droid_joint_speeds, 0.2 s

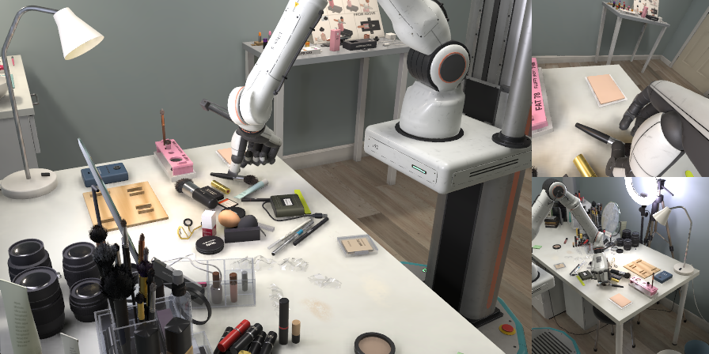R joints 11 34 115 152 -67 10, 480 -251 772, 18 -23 -96, -79 -61 0, 11, tips 24 44 155, 25 90 157, 9 62 105, -14 58 93, -30 55 84. Torso joints 488. Base. Camera 1092 983 1423, -44 -78 -44, -87 49 0

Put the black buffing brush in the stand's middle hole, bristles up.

[0.00, 0.07, -0.05, 0.04, -0.02, 0.04, 0.92, 0.000, 0.000, 0.000, 0.000, 0.000, 0.000, 0.000, 0.000, 0.000, 0.000, 0.000, 0.000, 0.000, 0.000, 0.000, -0.001, 0.000, 0.000, 0.00]
